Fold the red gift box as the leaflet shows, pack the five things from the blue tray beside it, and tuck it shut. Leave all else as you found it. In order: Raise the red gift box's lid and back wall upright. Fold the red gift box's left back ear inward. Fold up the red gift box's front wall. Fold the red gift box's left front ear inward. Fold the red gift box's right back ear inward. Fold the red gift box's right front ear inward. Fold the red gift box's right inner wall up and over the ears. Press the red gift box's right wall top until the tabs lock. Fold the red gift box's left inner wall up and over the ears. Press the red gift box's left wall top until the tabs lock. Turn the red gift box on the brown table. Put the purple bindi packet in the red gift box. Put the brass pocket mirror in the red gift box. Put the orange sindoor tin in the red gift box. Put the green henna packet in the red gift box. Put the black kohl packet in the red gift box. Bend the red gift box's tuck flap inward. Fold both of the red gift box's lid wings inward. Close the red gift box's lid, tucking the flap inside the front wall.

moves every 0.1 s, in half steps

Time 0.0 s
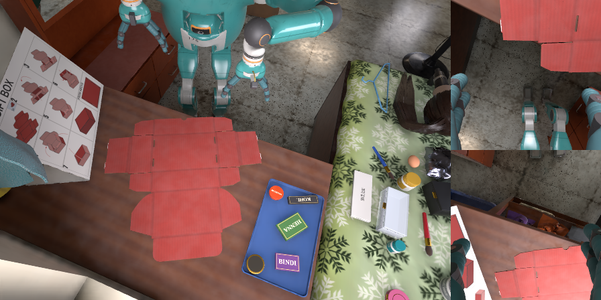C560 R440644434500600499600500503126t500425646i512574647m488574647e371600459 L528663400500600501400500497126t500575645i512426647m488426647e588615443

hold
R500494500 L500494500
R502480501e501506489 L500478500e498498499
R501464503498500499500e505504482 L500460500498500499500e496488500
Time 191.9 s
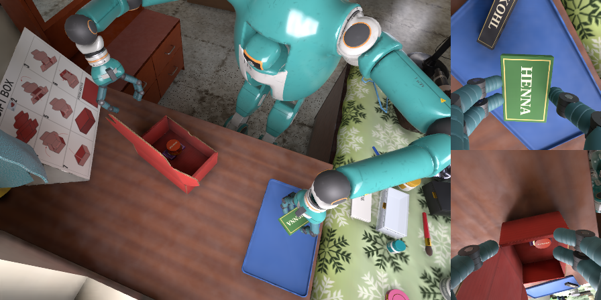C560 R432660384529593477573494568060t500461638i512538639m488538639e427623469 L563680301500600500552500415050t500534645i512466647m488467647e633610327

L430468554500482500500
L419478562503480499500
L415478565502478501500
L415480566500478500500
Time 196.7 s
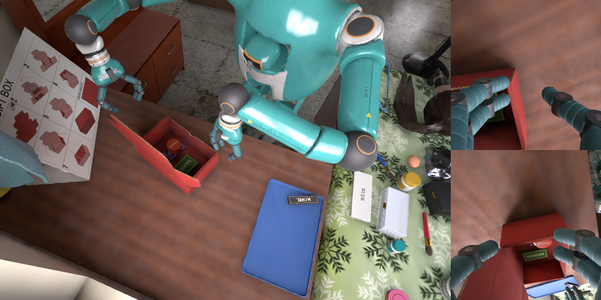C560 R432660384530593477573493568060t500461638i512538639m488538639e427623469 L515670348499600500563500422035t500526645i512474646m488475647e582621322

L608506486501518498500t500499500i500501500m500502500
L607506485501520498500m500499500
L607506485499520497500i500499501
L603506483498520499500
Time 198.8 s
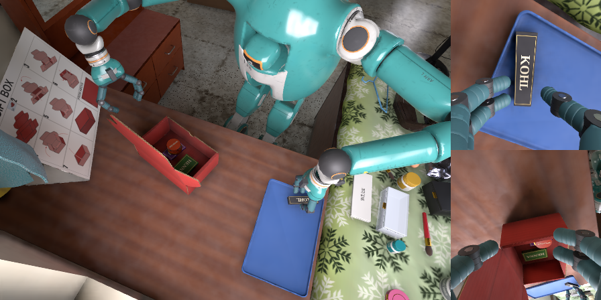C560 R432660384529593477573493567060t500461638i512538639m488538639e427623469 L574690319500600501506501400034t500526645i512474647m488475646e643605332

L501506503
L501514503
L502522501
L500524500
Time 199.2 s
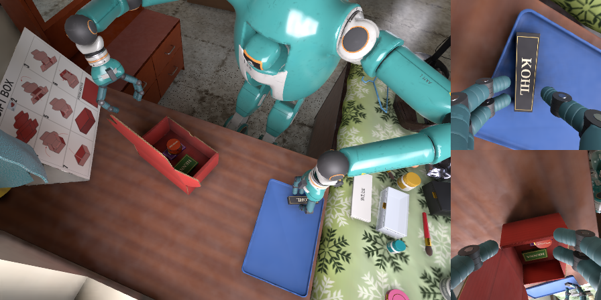C560 R432660384529593477573493568060t500461638i512538639m488538639e427623469 L574693319500600501506501400034t500526645i512474647m488475646e643607332

L500522500e493508496
L500516500
hold
Lt500496500i500504500m500505500
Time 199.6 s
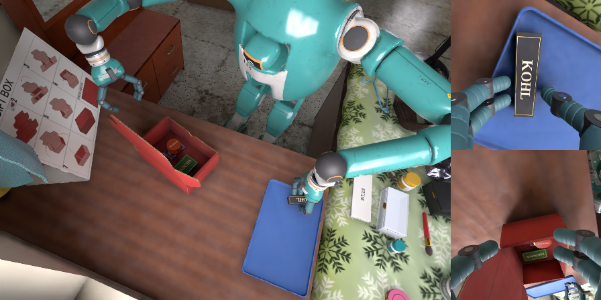C560 R432660384530593477573493568060t500461638i512538639m488538639e427623469 L574695320500600501506501400034t500526645i512475646m488475646e642608331

L501508498
Lt500495500
Lt500496500i500504500m500504500
Lt500496500m500504500
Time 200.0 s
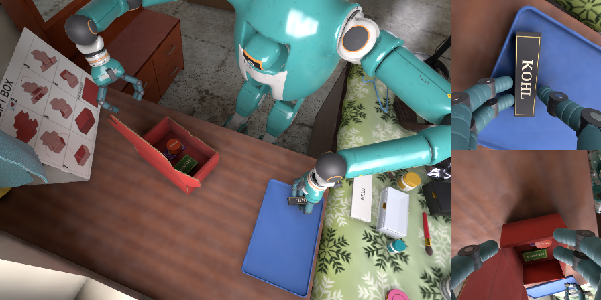C560 R432661384530593477573493568060t500461638i512538639m488538639e427623469 L574695319500600500506500400026t500522645i512478646m488480646e642608331

Lt500496500i500504500m500504500
Lt500495500m500504500
Lt500501500i500504501m500499500
Lt500501500i500500501
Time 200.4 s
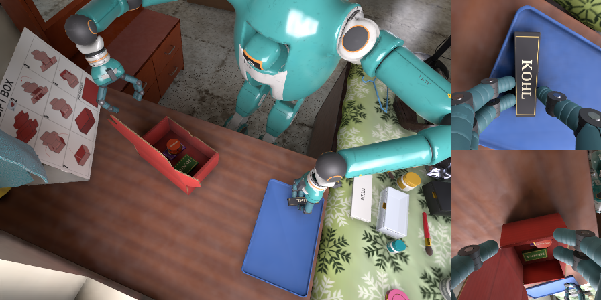C560 R432660384530593477573493568060t500461638i512538639m488538639e427623469 L574695319500600500506500400023t500521646i512480646m488481646e642608331

Lt500495499i500501500m500503500
Lt500490497i500503499m500507498
L502510501500500500500t500487496i500506498m500509497
L502502501t500489496
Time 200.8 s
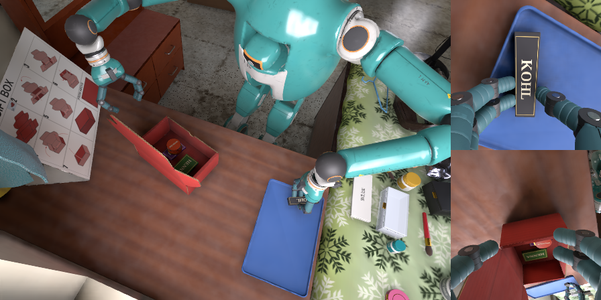C560 R432660384530593477573493568060t500461638i512538639m488538639e427623469 L574695319500600500506500400020t500519645i512481646m488482646e642608331

L502490501i500507498
L500472500
L500456500
L502460501
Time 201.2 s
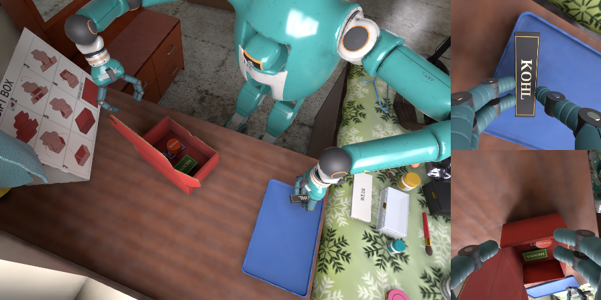C560 R432660384529593477573493568060t500461638i512538639m488538639e427623469 L574690319500600500506500400020t500519645i512481646m488482646e643604332

L500480500
hold
hold
hold
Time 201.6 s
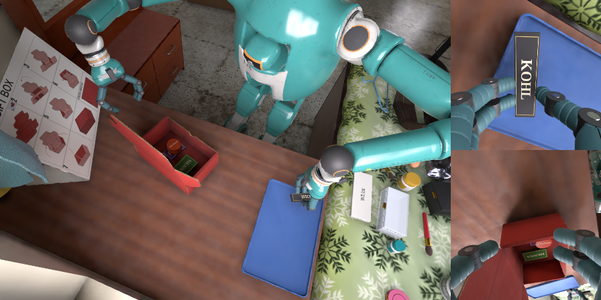C560 R432660384529593477573493567060t500461638i512538639m488538639e427623469 L574687319500600500506500400020t500519645i512481646m488482646e644603332

L498480504500498500500
L494460508500494500500
L474454525500482500500
L450460544502466501500
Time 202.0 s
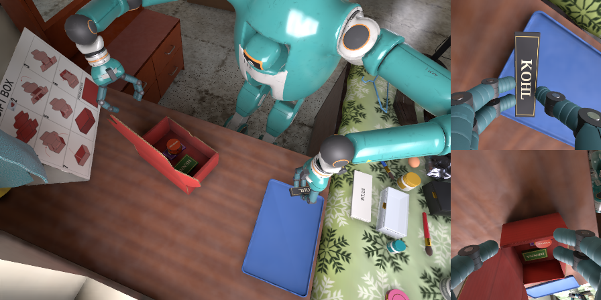C560 R432660384529593477573494568060t500461638i512538639m488538639e427623469 L570679323500600500516500401020t500519645i512481646m488482646e643601332

L434470559502456501500
L429476565501450498500
L427478568501448498500
L425480567502450501500e418538467
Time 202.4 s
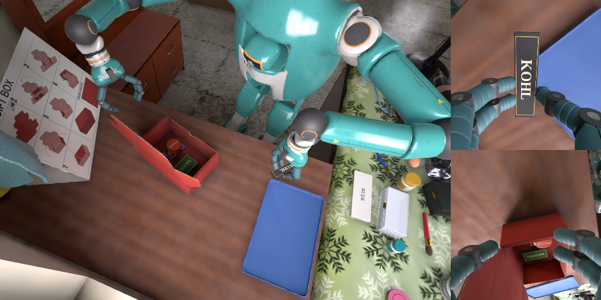C560 R432660384529593477573493567060t500461638i512538639m488538639e427623469 L555674337500600500550500414020t500519645i512481646m488482646e630610325

L418484555502458501500
L410488540502468501500
L404494525502480501500
L401498517502488501500
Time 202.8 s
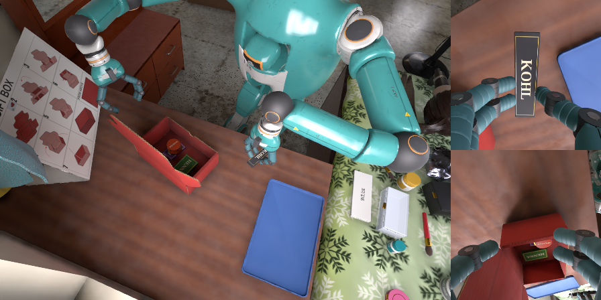C560 R432660384529593477574493567060t500461638i512538639m488538639e427623469 L535671345500600500567500426020t500519645i512481646m488482646e608618320

L399500514500490500500
L397500513500490500500
L398498511500490500500
L400498512499492502500
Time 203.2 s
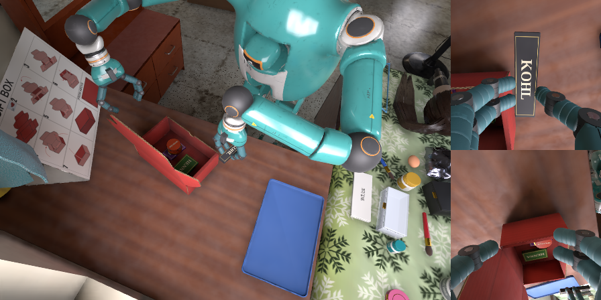C560 R432660384529593477574493567060t500461638i512538639m488538639e427623469 L513671348501600500572500431020t500519645i512481646m488482646e585622322

L399498514499492502500
L399500514501490503500
L399500514501490503500
L402502508499492502500
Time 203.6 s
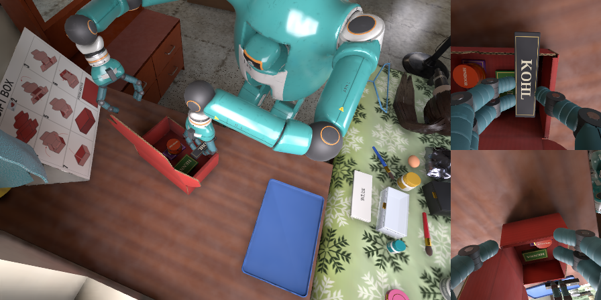C560 R432660384529593477573493567060t500461638i512538639m488538639e427623469 L491671351500600501577500436020t500519645i512481646m488482646e564622328

L416516498499494502500
L433538486499496502500
L455560470499498502500
L473574460
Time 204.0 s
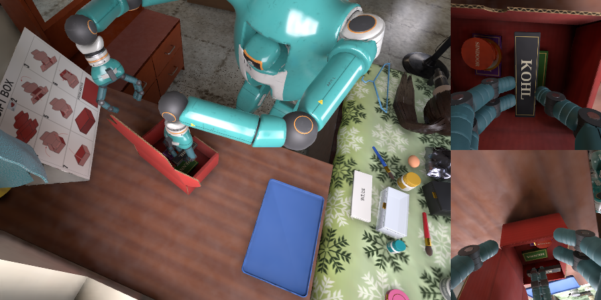C560 R432660384529593477573493567060t500461638i512538639m488538639e427623469 L478681347501600500579500438020t500519645i512481646m488482646e552623336

L488570467
L495554484
L498536495
L501524498t500493498i500505499m500506499
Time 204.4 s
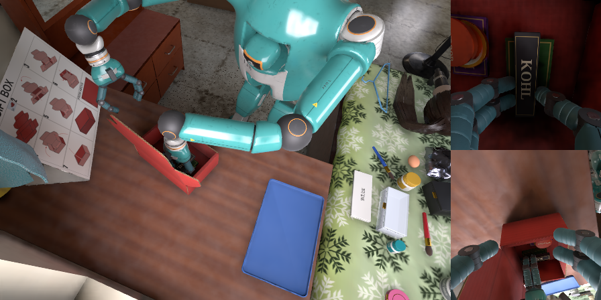C560 R432660384529593477573493568060t500461638i512538639m488538639e427623469 L476691344500600500579500438020t500519645i512481646m488482646e551628338

L501512498t500498499i500502499m500502499
Lt500501500i500499500m500499500
Lt500502500i500498500m500498500
Lt500503500i500497500m500497500
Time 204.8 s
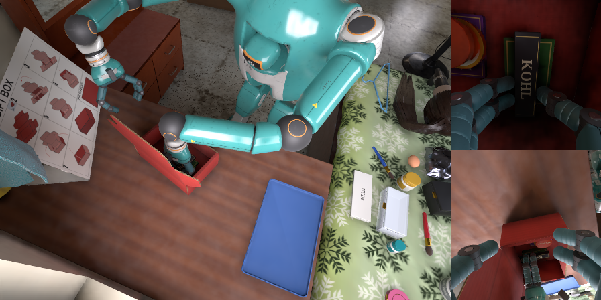C560 R432660384529593477573493568060t500461638i512538639m488538639e427623469 L476692344500600500579500438024t500521645i512479646m488480646e551629339

Lt500504500i500496500m500496500
Li500498500
Lt500503500i500498500m500497500
hold
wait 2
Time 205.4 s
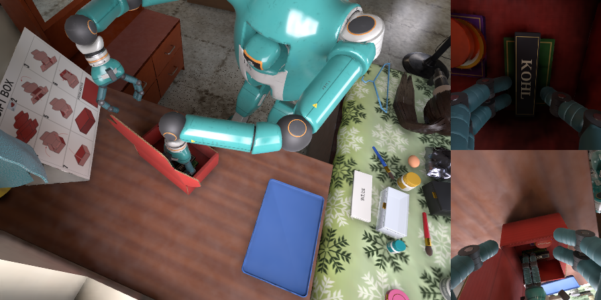C560 R432660384529593477573493567060t500461638i512538639m488538639e427623469 L476692343500600500579500438033t500526645i512476646m488475646e551629339

L503484504e501486494
L506464510
L512438517
L521422524t500504500i500495500m500496500
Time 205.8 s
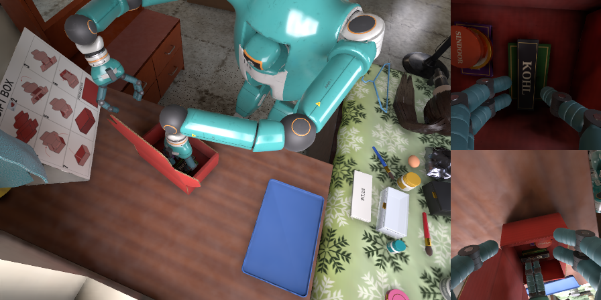C560 R432660384530593477573493568060t500461638i512538639m488538639e427623469 L478685346500600500579500438033t500526645i512476646m488475646e552625336

L524410528496508500500
L526414529492518503500
L523418525484534505500
R503502499t500502497i500496494m500496494 L524426523478548509500t500501500m500499500
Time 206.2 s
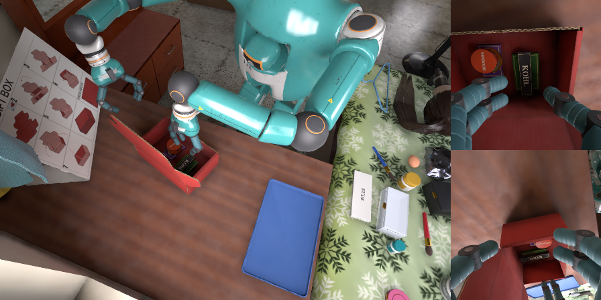C560 R432660384530593477573493568060t500461638i512538639m488538639e427623469 L483666351496600493569498428041t500529645i512471646m488472646e556617332

R518508496497500496500t500505493i500490492m500489492 L522428523475554510500
R536516491494502490500t500510492i500496493m500494493 L519432516474556507500
R556526486490502484500t500508495i500497497m500497497 L500438504472556502500e500446496
R572534483488502480500t500500499i500498499m500498499 L479444492471554496500
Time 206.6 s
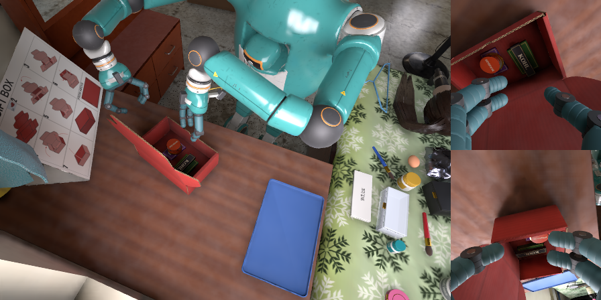C560 R440664382535590473574491567043t500470630i512531631m488530631e428627470 L486651354484596478534484407042t500530645i512471646m488471646e558607329

R575538480488502480500t500497500i500497500 L467448485470552494500
R568538481488504483500t500499500 L463450481469552491500
R549538482492502489500t500502500 L463450479469552491500
R532538485t500503500 L463450481469554491500
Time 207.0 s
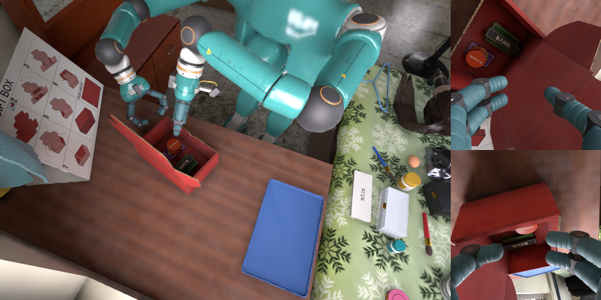C560 R454672378545582465574488566042t500469630i512528631m488528631e431636471 L478640349478591464495462408042t500530645i512471646m488471646e554597332

R519532489 L463450481469554491500
R511524492t500502500 L462450478471552492500
R505522496 L460454473472548493500
R501520498 L456460467476542494500
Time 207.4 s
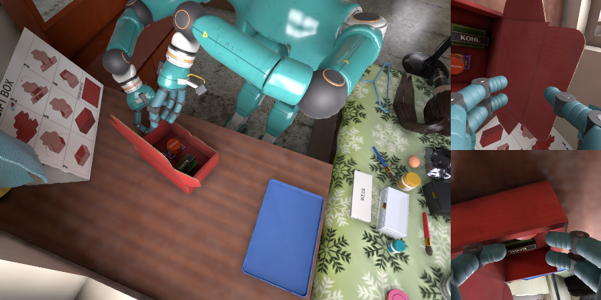C560 R457678375545582465574488567040t500471629i512528631m488528631e432640470 L469629344468584455459445427042t500530645i512471646m488471646e553589334

R499516502 L448476451486526497500
Ri500499500 L444498442494510499500
L462530460
Rt500499501 L485556486
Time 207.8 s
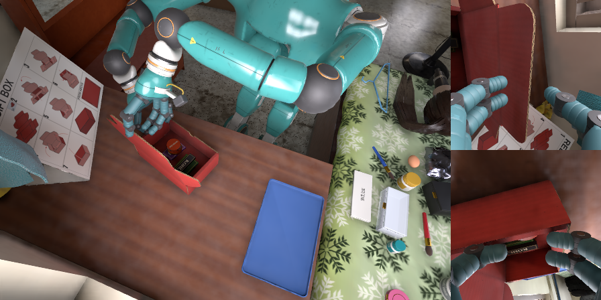C560 R457678375545582464574488567039t500472629i512529630m488528631e432640470 L459629335464581454450442436042t500530645i512471646m488471646e550589336

Ri500498501 L500562500
Rt500499502 L501550503
Rt500499502 L501528503
L499510502
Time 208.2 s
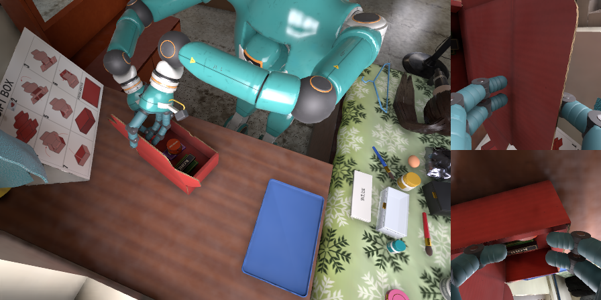C560 R457678375545582465574489567039t500472629i512529630m488528631e432640470 L459639335464581454450441436042t500530645i512471646m488471646e550595335

hold
Ri500497502
Rt500498503
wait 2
L497500496
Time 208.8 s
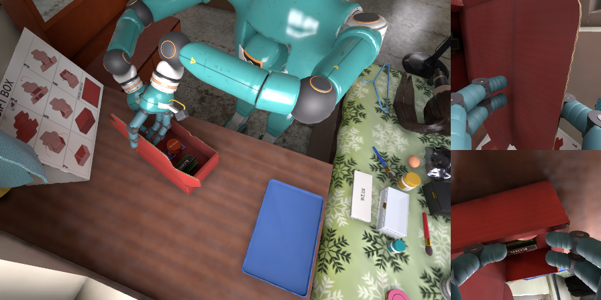C560 R457678375545582465574489567039t500472630i512528631m488528631e432640470 L459639335464581454450441436042t500530645i512471646m488471646e550595335

hold
hold
hold
L499510502479498514500
L499518506460498531500
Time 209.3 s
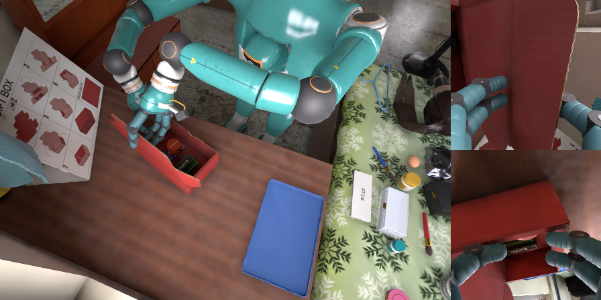C560 R457678375545582465574489567039t500472630i512528631m488528631e432640470 L459640335461576449453436440042t500530645i512471646m488471646e550596335

Ri500497500 L499516506454500537500e508516493
L499506502452500536500
Rt500498501 L499506502452500536500
R499516502501500498500 L501506503451500538500t500497499i500502500m500502500
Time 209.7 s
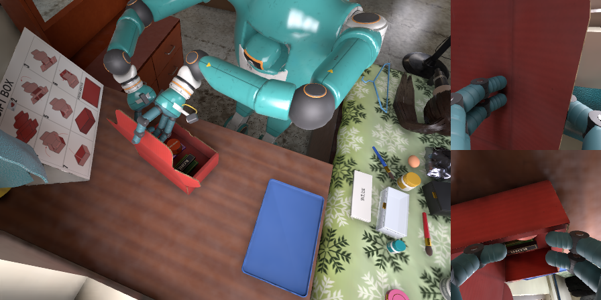C560 R457678375545582464574489567039t500471630i512528631m488528631e432640470 L459641336444542428474409467044t500532646i512470646m488470646e550600334

L501508503451498538500t500492498i500505499m500506499
L501510503450498537500t500487497i500509499m500510499
L502510501449498539500t500487497i500509498m500510498
L503514504453500535500t500492498i500505499m500506499
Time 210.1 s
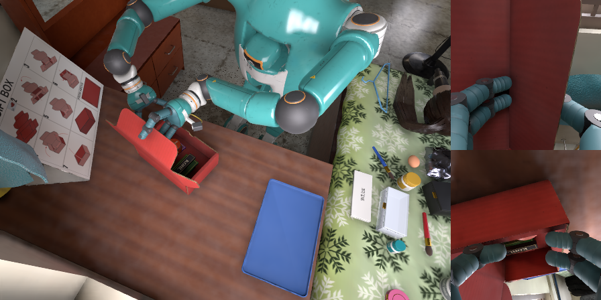C560 R457678375545582464574489566040t500471629i512527630m488528631e432640470 L460641337439498421502400502028t500522644i512477645m488478645e546609338

L509530513475500519500t500499500i500499501m500500501
L516542522496498503500t500507502i500494502m500494502
L521548529511498492500t500510502i500491502m500490502e497520505
L525542531516500486500t500509501i500492501
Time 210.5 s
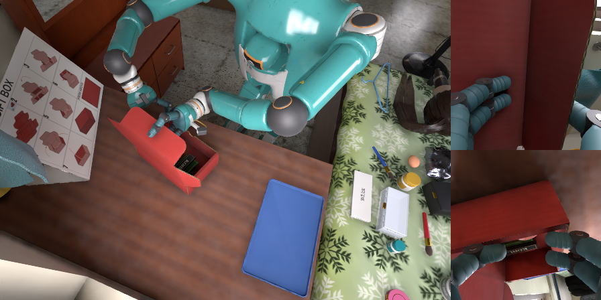C560 R457678375545582464574489566040t500471629i512527630m488528631e432640470 L463648342439489422508401509039t500530645i512473646m488473646e544616341

L520536526520500483500t500505500
L513534518521498481500t500501500
L508534511521498481500t500497500
R496510503 L506528505520500483500t500492500
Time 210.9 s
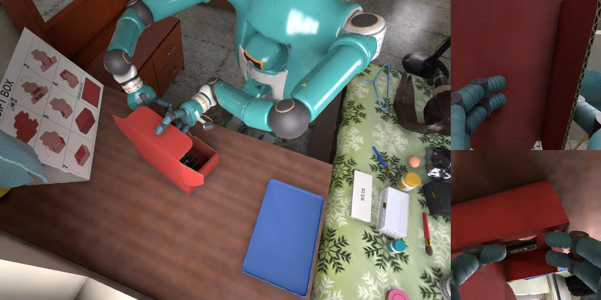C560 R457678375545582464574489566040t500471629i512527630m488528631e432640470 L467654347438507422496400494057t500543646i512469646m488469647e545617340

R493492505t500499502 L504500505515500488500t500488500
R484466510t500499502 L504468502513498488500t500485499
R464438518i500500501 L501446498514498487500t500485499
R446424526t500501499i500502500 L501438498517500484500t500488498
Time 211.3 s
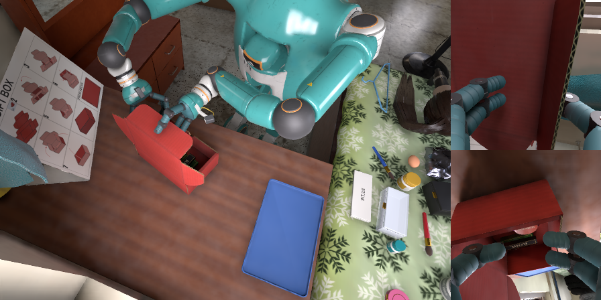C560 R453671378545582465574488566040t500470631i512526631m488528631e431636472 L468649347440520423488402484047t500533646i512469646m488469647e547612337

R435426527 L515452510513500488500
R429432520500498500500t500505498i500498499m500496499 L535466520506500496500i500504500m500504500
R427442490503490499500t500504498i500496499m500497499 L554474521509504496500t500502501i500505500m500505500e526478480
R431448458504482500500t500503500i500497500m500497500 L568474512517510493500t500501501i500501500m500501500e551472465
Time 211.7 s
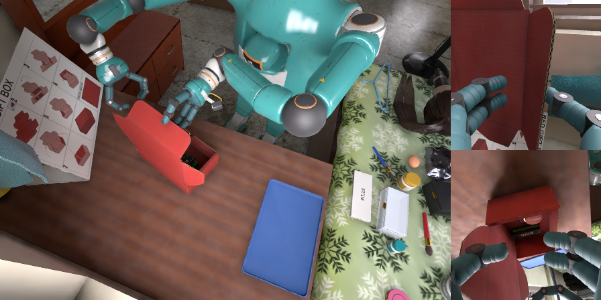C560 R438656381546582466572488569035t500474629i512525631m488526630e428627471 L475640351440530426481405476039t500527645i512471646m488471647e551606334

R441460436504480500500t500504499i500496499m500496499 L569482488530516490500t500495499i500502499m500503499
R447470428502482501500t500501500i500500501m500499500 L566492468539520486500t500487497i500508498m500508498
R460484433502486501500i500501500 L564496458545524482500t500501500i500500501m500501500
R474498442 L567496456549526482500t500503501i500500501m500500501
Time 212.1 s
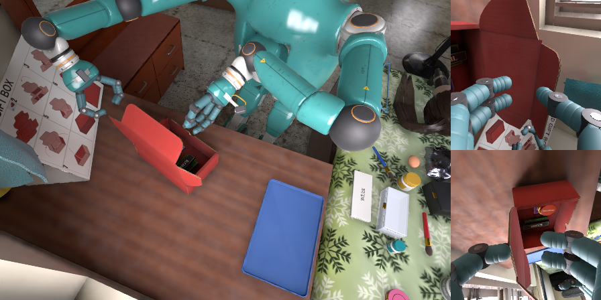C560 R428649369551581473562486577030t500476629i512523631m488523630e431619447 L487638347436550443470414458027t500520644i512476645m488476646e576600322

R486506461501498503500 L557496455551520483500i500500501m500500501
L541500456556510483500
R497504496 L524504454557502484500m500501500
L516506450557496484500
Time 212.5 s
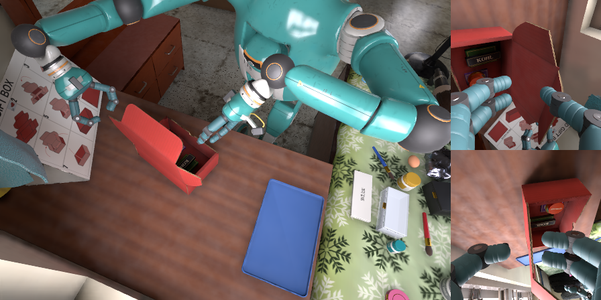C560 R425649363552582475561486578032t500475629i512524631m488524630e433616440 L499639337440577479454445430032t500525645i512475647m488476647e603594319

L515506449558494483500
L516508450558494483500
L516510452558494483500
L515512454558494483500
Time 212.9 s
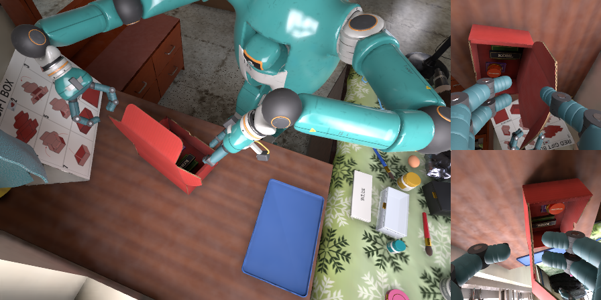C560 R425649362551582475561486578032t500475629i512524631m488524630e433616440 L503640327451586512454486412032t500525645i512476647m488476647e606596319

L500518451548494486500
L481528445532496489500
L470532449519498494500
L468530457e453514501
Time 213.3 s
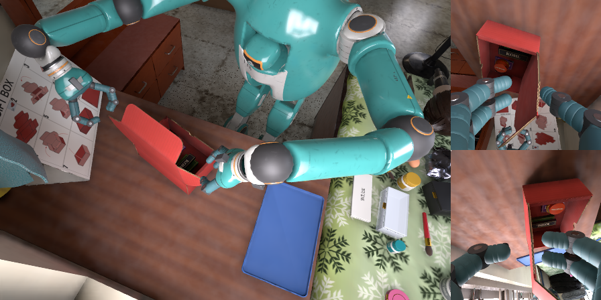C560 R425649362551582475561486578032t500475629i512524631m488524630e433617440 L500645317457583534456514411032t500525645i512476647m488476647e596603319

L478520473
hold
hold
hold
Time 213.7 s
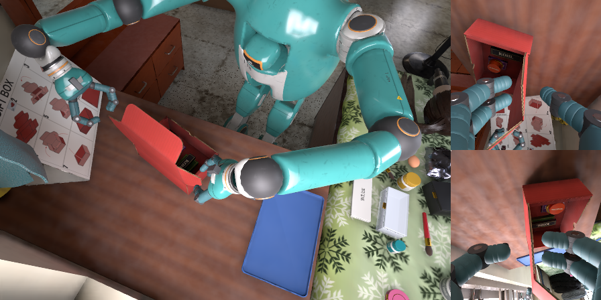C560 R425649362551582475561486578032t500475629i512524631m488524630e433617440 L497647313457583534457514411032t500525645i512476647m488476647e592603319

R521524497496500503500 L492524507496500503500
R540546496493500505500t500504500i500496500m500496500e491540536 L481548515493500505500t500497500i500504500m500504500
R538552497i500495500e495536527 L480552517t500496500i500505500m500505500
R523538494t500504500i500495500m500495500 L485540512t500496500i500505500m500505500
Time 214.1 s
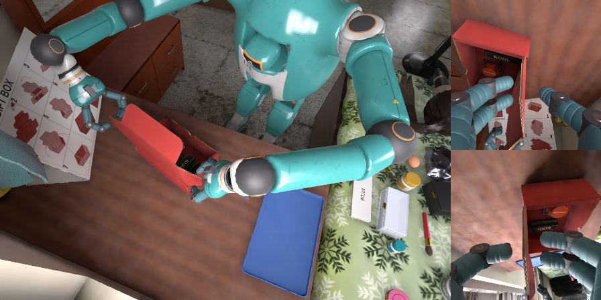C560 R431656362549583472561490578026t500478629i512521631m488521630e432623445 L494655316455584532456510411027t500523645i512479647m488479647e592607319

R512524495t500503500i500495500m500495500 L491526509t500496500i500505500m500505500
Ri500495500m500496500 Lt500496500i500505500m500505500
Rt500502500i500495500m500495500 Lt500496500i500505500m500505500
Rt500503500i500495500m500496500 Lt500496500i500505500m500505500
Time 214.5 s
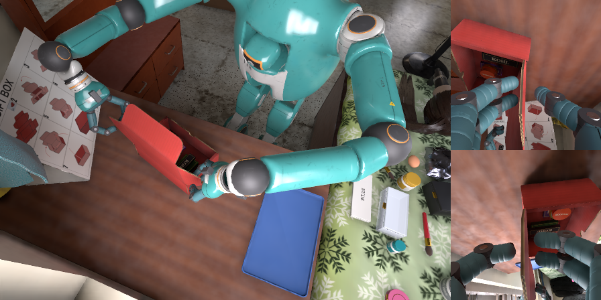C560 R432659361549582472561490578018t500481629i512516631m488516630e433624445 L493658317455584532456510411017t500518645i512484647m488484647e591608319

Rt500504500i500495500m500496500 Lt500496500i500505500m500505500
Rt500504500i500495500m500495500 Lt500496500i500505500m500505500
Rt500504500i500495500 Lt500496501i500505500m500505500
Rt500504500i500495500m500495500 Lt500496501i500505500m500505500
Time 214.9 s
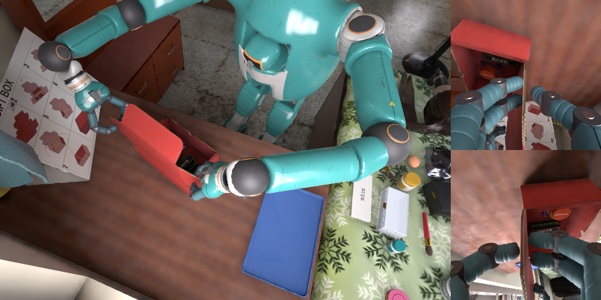C560 R432659361549582472561490578008t500486629i512510631m488511630e433624445 L493658317455584532456510411006t500513645i512490647m488490647e591608319

Rt500504500i500495500m500495500 Lt500495500i500506500m500505500
Rt500504500i500496500m500495500 Lt500494500m500505500
Rt500502500m500496500 Lt500498499i500501499m500501499
Rt500506496i500495497m500496498 Lt500487494i500510495m500510495
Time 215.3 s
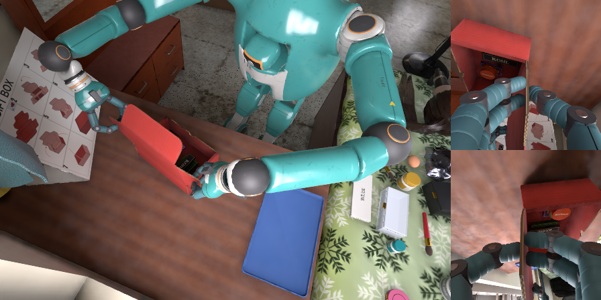C560 R432659361549582472561490578000t500489630i512506631m488506631e433624445 L493658317455584532456510411000t500510646i512493647m488493647e591608319

Rt500512490i500490492m500491493 Lt500476486i500519490m500519490
R502502501500504500500t500517486i500486489m500487490 L500500500498496499500t500470480i500524486m500524486
R508500506501522503500t500516488 L503498508498478499500
R513498514502544505500t500517489i500485491m500487492 L507496517496460498500t500471481i500524486m500524486
